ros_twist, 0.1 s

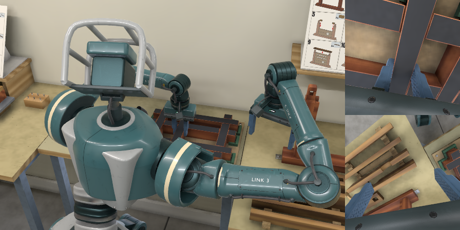R 310 -333 233, 0 0 -100, 0 100 0, 110. L 391 44 34, 0 0 -100, -34 94 0, 30. Base. Camera -558 -625 948, 65 48 -58, 58 -81 -2

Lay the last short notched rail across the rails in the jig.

right_twist: {linear: {x: 0.000, y: 0.000, z: 0.000}, angular: {x: 0.00, y: 0.00, z: 0.00}}
right_gripper: {position: 0.110}
left_twist: {linear: {x: 0.000, y: 0.000, z: -0.009}, angular: {x: 0.00, y: 0.00, z: 0.00}}
left_gripper: {position: 0.015}
cmd_vel: {linear: {x: 0.000, y: 0.000}, angular: {z: 0.00}}
